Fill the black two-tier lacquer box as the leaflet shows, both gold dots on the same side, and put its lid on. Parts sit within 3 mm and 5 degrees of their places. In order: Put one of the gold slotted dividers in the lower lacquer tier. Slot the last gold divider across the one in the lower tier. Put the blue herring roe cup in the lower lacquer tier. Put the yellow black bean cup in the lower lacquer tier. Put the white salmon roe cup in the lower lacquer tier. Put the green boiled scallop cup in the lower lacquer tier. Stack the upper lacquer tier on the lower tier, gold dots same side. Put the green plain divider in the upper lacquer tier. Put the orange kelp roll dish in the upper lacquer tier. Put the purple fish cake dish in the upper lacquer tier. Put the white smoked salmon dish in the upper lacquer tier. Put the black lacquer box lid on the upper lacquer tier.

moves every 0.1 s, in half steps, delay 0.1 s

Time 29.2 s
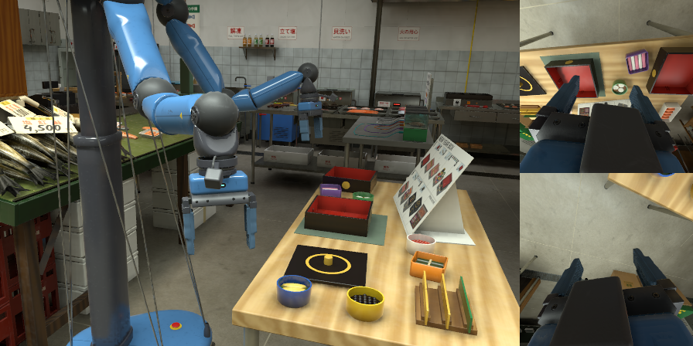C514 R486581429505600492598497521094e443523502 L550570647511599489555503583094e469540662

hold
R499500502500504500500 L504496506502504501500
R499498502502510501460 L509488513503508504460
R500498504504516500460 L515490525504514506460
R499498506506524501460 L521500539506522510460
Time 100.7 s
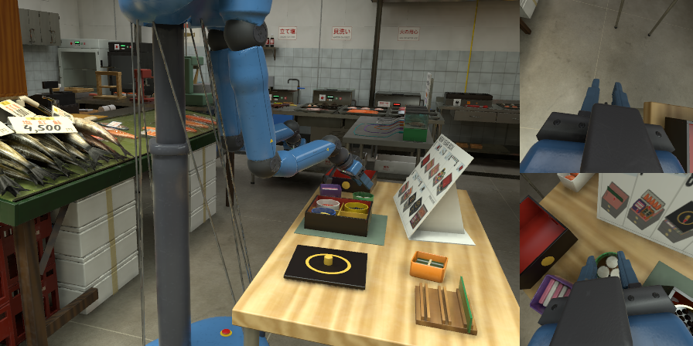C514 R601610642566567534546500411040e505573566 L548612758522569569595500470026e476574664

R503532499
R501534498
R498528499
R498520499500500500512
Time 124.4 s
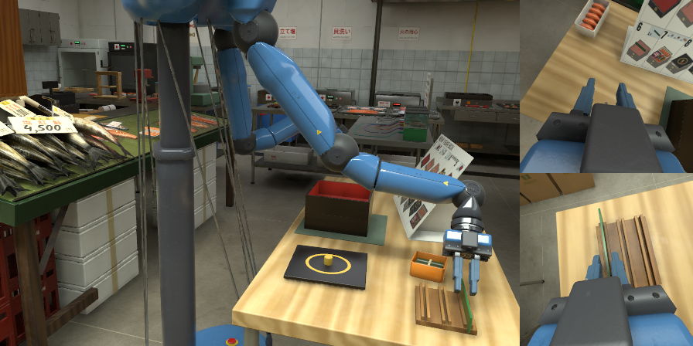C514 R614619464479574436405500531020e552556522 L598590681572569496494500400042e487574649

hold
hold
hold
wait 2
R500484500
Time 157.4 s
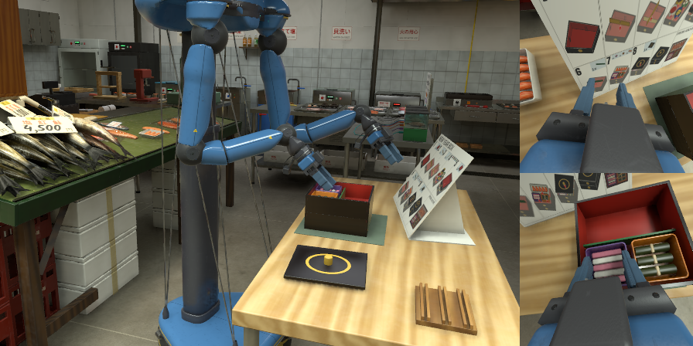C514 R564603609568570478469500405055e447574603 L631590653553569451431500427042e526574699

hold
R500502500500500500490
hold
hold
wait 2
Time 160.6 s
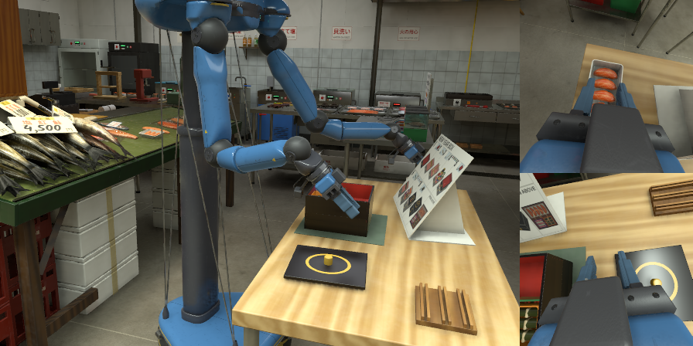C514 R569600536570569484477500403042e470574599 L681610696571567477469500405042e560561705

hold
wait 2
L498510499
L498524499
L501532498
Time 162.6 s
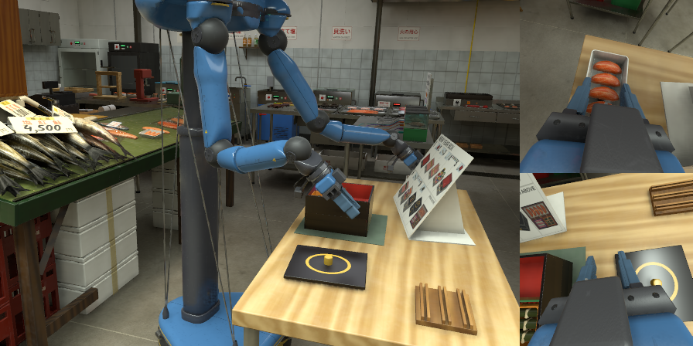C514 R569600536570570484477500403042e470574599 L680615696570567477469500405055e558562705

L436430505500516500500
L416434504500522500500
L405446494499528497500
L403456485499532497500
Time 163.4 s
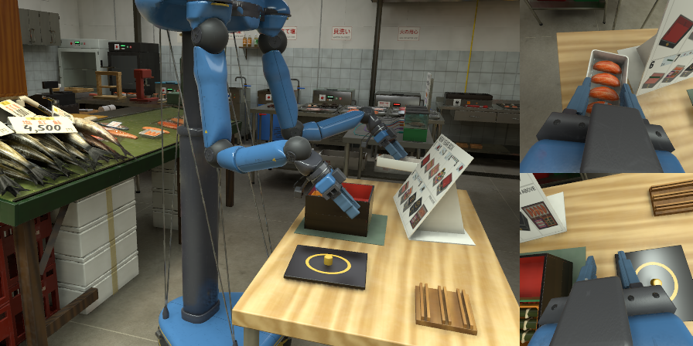C514 R569600536570570484477500403042e470574599 L643593690556567452435500424055e532573705

L414474425498536499500
L421476420498536499500
L429480413500534500500
L436484407500534500500
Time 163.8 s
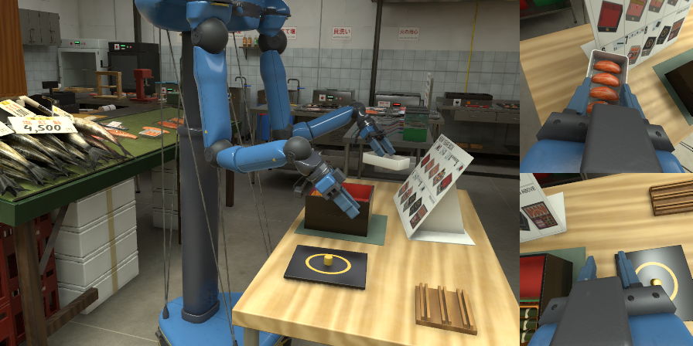C514 R569600536570569484477500403042e470574599 L625588674542567439417500444055e524574703

L440488403498532499500
L444488400498530499500
L448490400499530502500
L451492399499528502500
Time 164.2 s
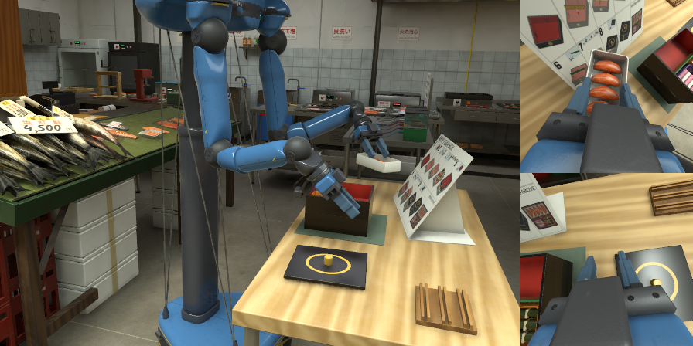C514 R569600536570570484477500403042e470574599 L612586652527567431407500464055e522574701

L454494396498528499500
L456496397498528499500
L458496398498528499500
L456496397498528499500
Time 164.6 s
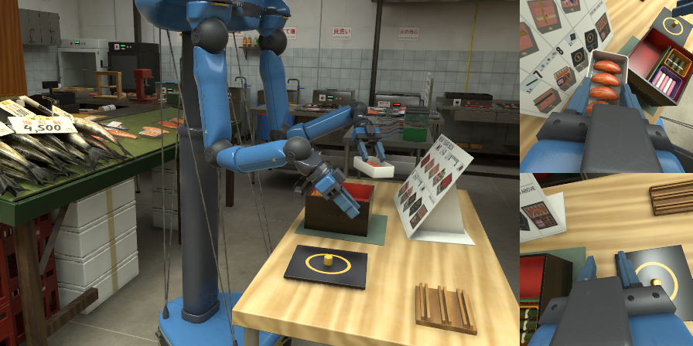C514 R569600536570570484477500403042e470574599 L603586630512567427401500484055e525574697

L454496398500528500500
L453498400500530500500
L449496402498532499500
L446496405497532501500
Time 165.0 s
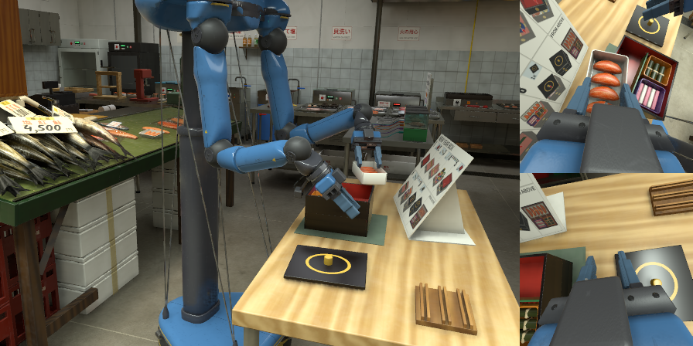C514 R569600536570570484477500403042e470574599 L593586608496567426400500506055e531572690

L447498417499530502500
L451500430500526500500
L465506452498520499500
L479512474498512499500
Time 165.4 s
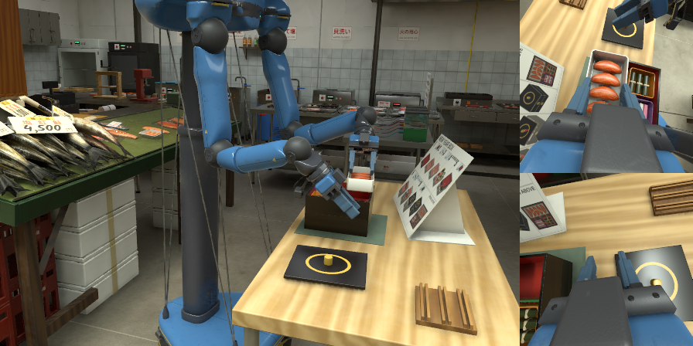C514 R569600536570570484477500403042e470574599 L582586591480567429404500527055e535570682

L491508491
hold
L500496500
hold
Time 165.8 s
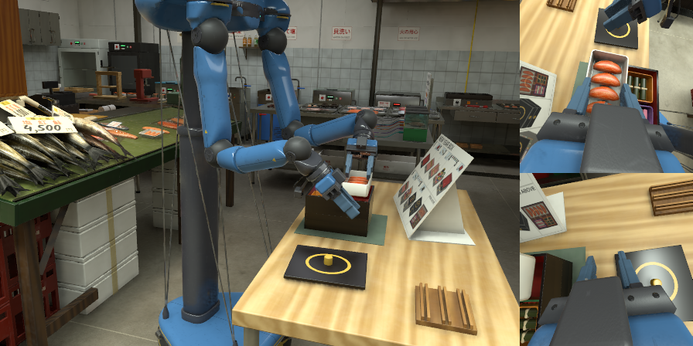C514 R569600536570570484477500403042e470574599 L580588589478567429405500530055e535570682

hold
hold
L500508500
L500522500
L499532502
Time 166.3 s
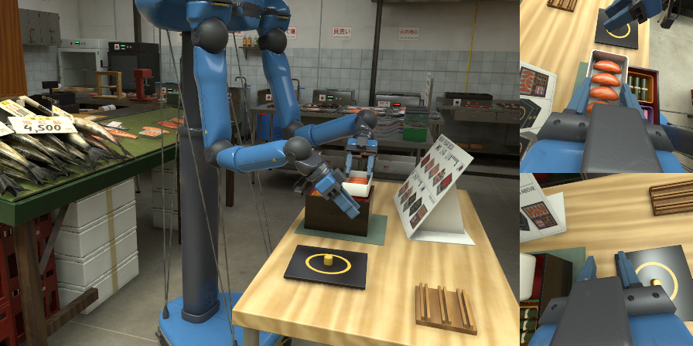C514 R569600536570569484477500403042e470574599 L580590588478567429405500530055e535570682

L499536502
L499536502
L499534502
L499528502
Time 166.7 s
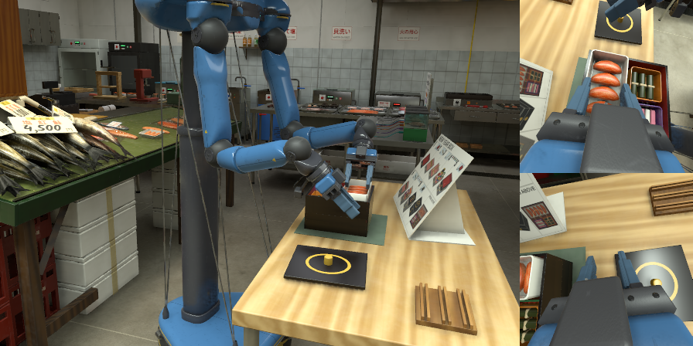C514 R569600536570570484477500403042e470574599 L580598589478567429405500530055e534570683

L499522502
L499514502
L500508500
hold
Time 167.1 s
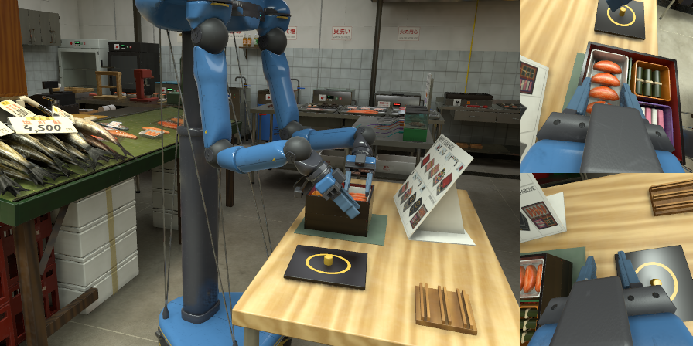C514 R569600536570570484477500403042e470574599 L580603589478567429405500530055e534570683

hold
L499498502500500500490
hold
hold
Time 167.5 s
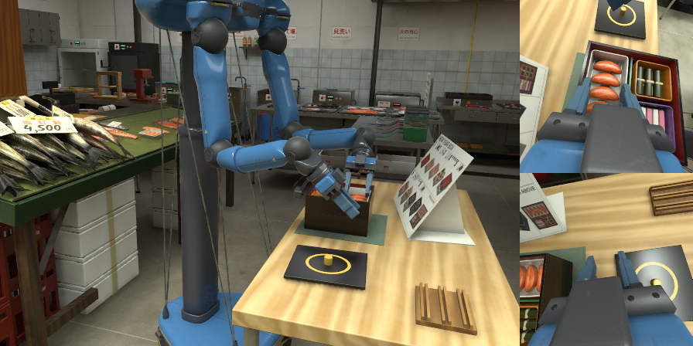C514 R569600536570570484477500403042e470574599 L580603589478567429405500530045e534570683

hold
hold
hold
R491502487 L500482500
R480504473 L500462500
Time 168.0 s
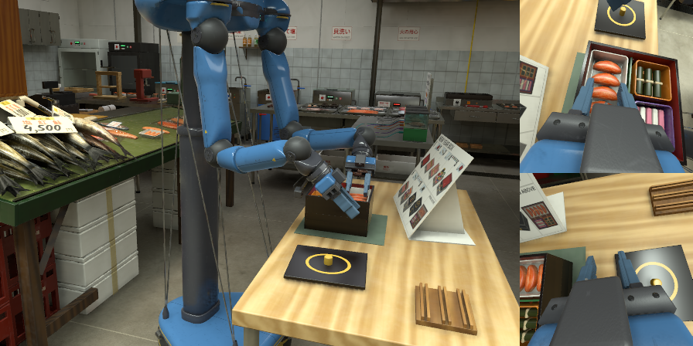C514 R568600535570570484477500403042e470574599 L580602589478567429405500530045e534570683

R466508455 L505438503500498500500
R456512444499502502500 L513420506500494500540
R449516431 L533414514500484500540
R445522425501502503500 L553416523501476498540
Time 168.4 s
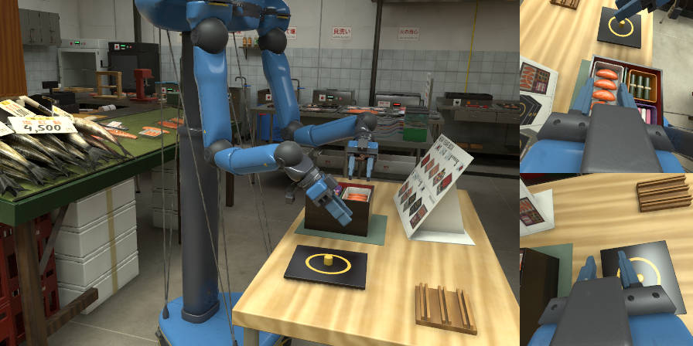C514 R559603523570570483477500403042e470574596 L584586590482567428403500524045e536570682

R451530435 L567430532502468501540
R463538451 L574448535502464501540
R480536473 L578462537502464501528
R491528491499502502500 L579468538500462500500
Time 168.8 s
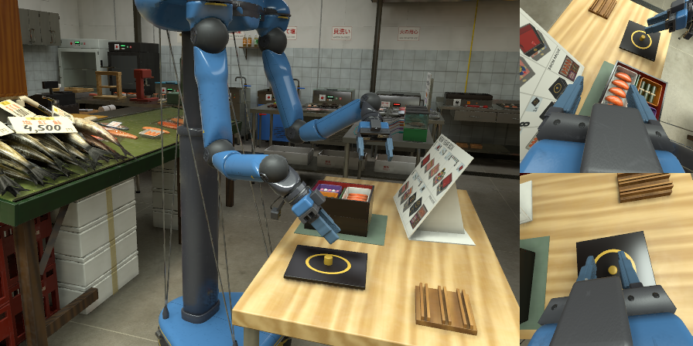C514 R551611512569570483476500403042e471573591 L600573598501568427400500498094e540568682

R496516498 L579472540501462498500
L577474539503462499500
L577476539502462501500
L577476539502464501500
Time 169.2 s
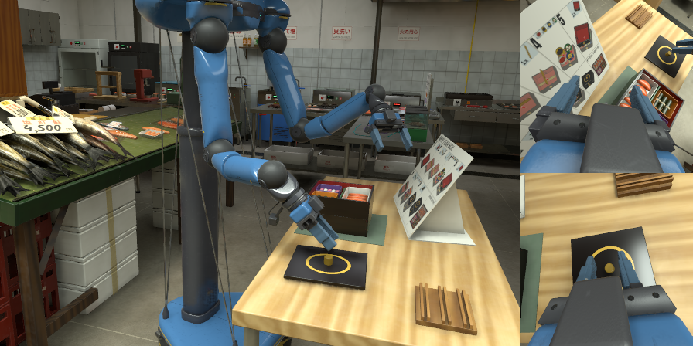C514 R551613512568571482475500403042e471573591 L617567607522568431405500470094e545567683

L569478535502466501500
L559480530500470500500
L542486524500478500500
L529490518501486498500
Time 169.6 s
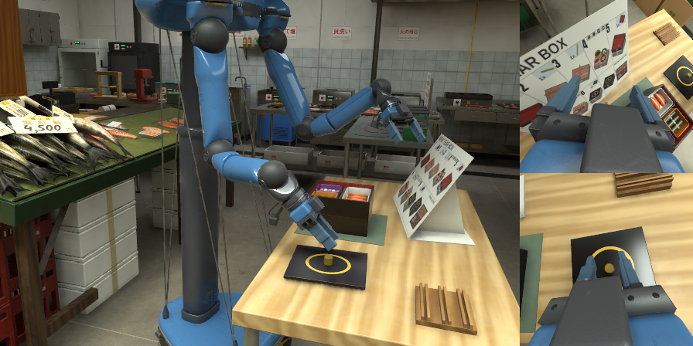C514 R551613512568571482475500403042e471573591 L630563613536569437414499450094e549565682

L514494509501492498500
L504498502
hold
hold
R500514500
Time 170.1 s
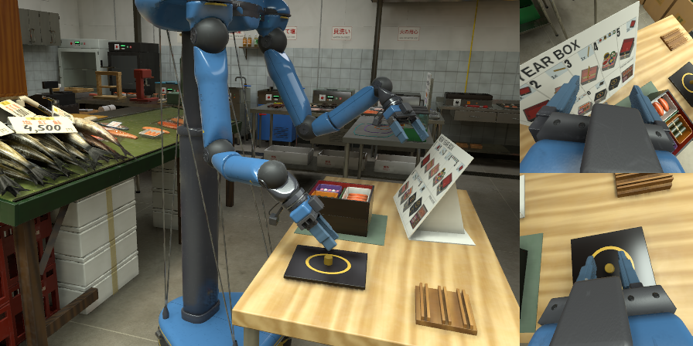C514 R551613512568571482475500403042e471573591 L632563614539569439415500447094e549565682

R498528499
R497538501
R499540502
R500534500
